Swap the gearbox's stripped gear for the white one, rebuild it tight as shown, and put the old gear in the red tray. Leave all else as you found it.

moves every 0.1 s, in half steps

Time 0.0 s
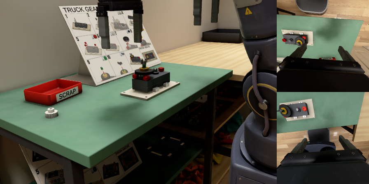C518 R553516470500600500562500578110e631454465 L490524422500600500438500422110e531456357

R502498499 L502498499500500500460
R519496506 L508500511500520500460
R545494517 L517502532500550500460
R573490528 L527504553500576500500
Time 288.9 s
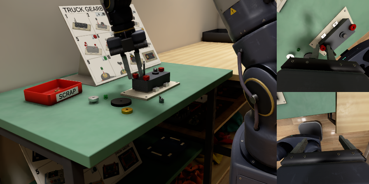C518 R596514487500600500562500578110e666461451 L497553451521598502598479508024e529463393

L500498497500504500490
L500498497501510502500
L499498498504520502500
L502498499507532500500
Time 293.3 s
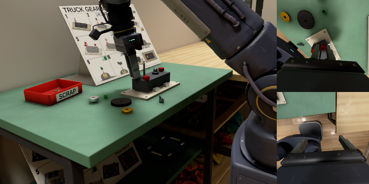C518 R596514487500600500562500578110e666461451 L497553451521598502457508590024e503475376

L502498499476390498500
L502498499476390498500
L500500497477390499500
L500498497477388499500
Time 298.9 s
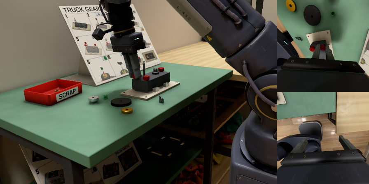C518 R596514487500600500562500578110e666461451 L497553451520598502453508588018e504474377

L500500497524618502500
L500500497523616501500
L500500497526618501500
L502498499497486500500
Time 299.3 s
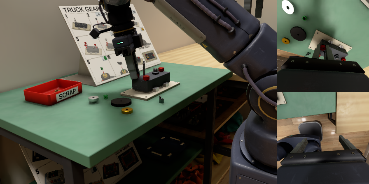C518 R596514487500600500562500578110e666461451 L497553451521598500526494596018e500479375

hold
hold
hold
hold
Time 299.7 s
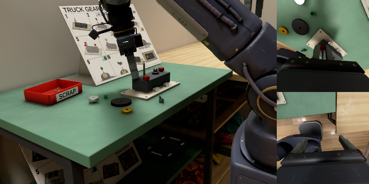C518 R596514487500600500562500578110e666461451 L497553451521598501497499600018e501477375

L500498497506526501500
L500498497511556502500
L500498497516572501500
L500498497517568502500
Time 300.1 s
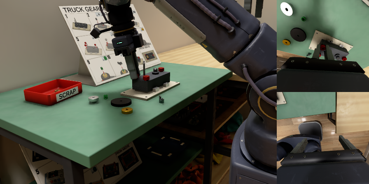C518 R596514487500600500562500578110e666461451 L497553451521598500533493594018e500479375

L500498497513544500500
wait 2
L500498497503502500500
L500498497503502500523
hold
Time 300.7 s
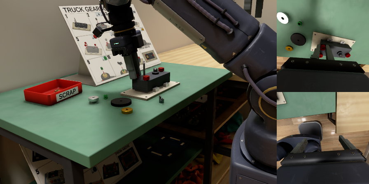C518 R596514487500600500562500578110e666461451 L497553451520598500545490589018e499480375

hold
hold
hold
L500498500
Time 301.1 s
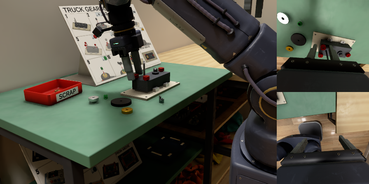C518 R596514487500600500562500578110e666461451 L497552450520598501546490588041e499480374

L500496500
L499484498
L493472498500496500500
L479470488495474504500
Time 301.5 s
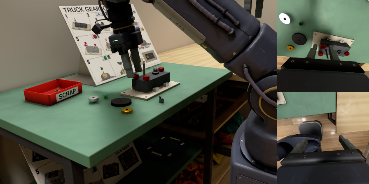C518 R596514487500600500562500578110e666461451 L496550450520598501545490589041e499479374

L465476479490450507500
L448488467487428510500
L435500459486414511500
L431510454487408512500
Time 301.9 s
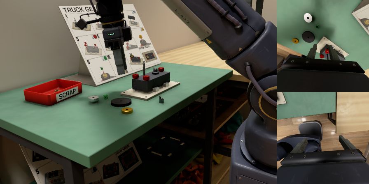C518 R596514487500600500562500578110e666461451 L486547444514599501499499600041e502475371

L432516456488406514500
L435524456490408513500
L437528459494412512500e500498490
L453530467496428511500
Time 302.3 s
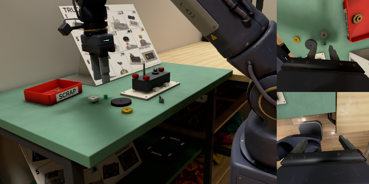C518 R596514487500600500562500578110e666461451 L472552436505600500437503578041e504473369

L472528479497446510500
L488516491499472506500
L498504497501490502500
hold
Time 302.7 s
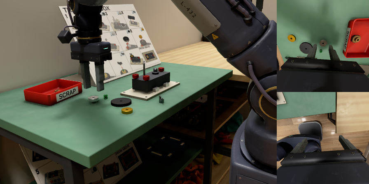C518 R596514487500600500562500578110e666461451 L467556433501600500420501559041e504473369

hold
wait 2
L503500500
hold
hold
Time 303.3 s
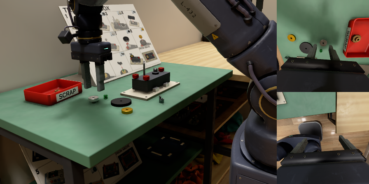C518 R596514487500600500562500578110e666461451 L468556433501600500420501560041e504473369

hold
L500516500
L499534498
L500538497498500501500
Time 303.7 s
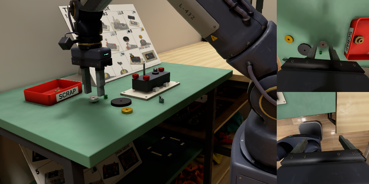C518 R596514487500600500562500578110e666461451 L467561433501600500420501560041e503474369

L500526497
L502512499
hold
hold
L502498499501500502479
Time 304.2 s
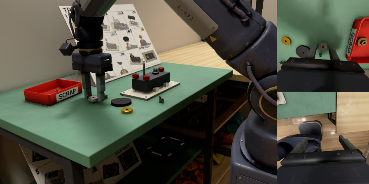C518 R596514487500600500562500578110e666461451 L467563433500600499420501560041e502475370

hold
hold
hold
hold
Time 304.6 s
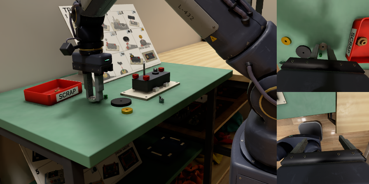C518 R596514487500600500562500578110e666461451 L468563433500600500420500560028e502475370

hold
L500498500
L500492500500500500490
L503480500
L511452504
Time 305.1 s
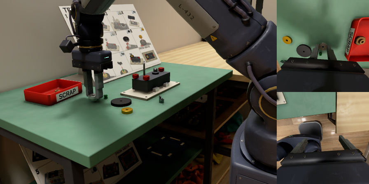C518 R596514487500600500562500578110e666461451 L468561433500600499420500560028e503474370

L522428509
L539418519
L555424527
L564434532
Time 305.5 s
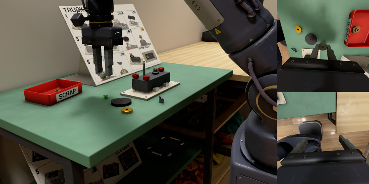C518 R596514487500600500562500578110e666461451 L476545438499600500420500560028e509469369

L571442535
L577452537
L580458540
L581470542
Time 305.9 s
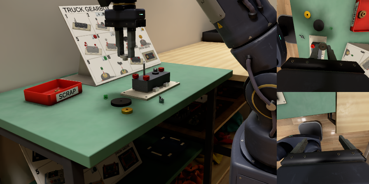C518 R596514487500600500562500578110e666461451 L493535446499600499420500560028e514465372

L579482539
L563500531
L542514519502500499500
L520518507
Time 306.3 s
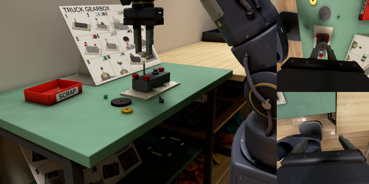C518 R596514487500600500562500578110e666461451 L504536452500600500420500560028e517464376

L507512500
L500508497
hold
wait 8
L500502497
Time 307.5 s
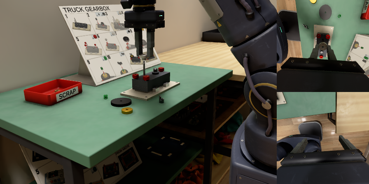C518 R596514487500600500562500578110e666461451 L504537452500600500420500560028e517464376

L500506497
L500510497
L499510498
L499510498
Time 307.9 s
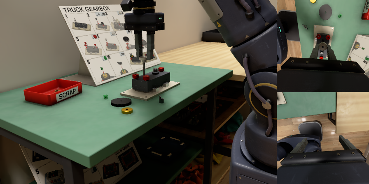C518 R596514487500600500562500578110e666461451 L504539452500600500420500560028e516464376

L502508499
L502510499
L502510499
L502498499
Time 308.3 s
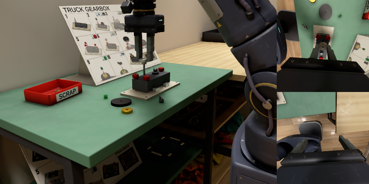C518 R596514487500600500562500578110e666460451 L504540452500600500420500560028e516465377

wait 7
L500498497
L500500497
L500506497
L500510497
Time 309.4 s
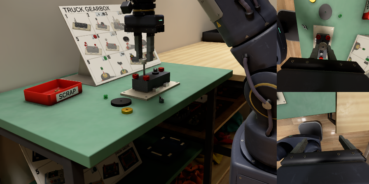C518 R596514487500600500562500578110e666460451 L504540452500600500420500560028e516464377

L500514497
L502512499
L502510499
L500510497
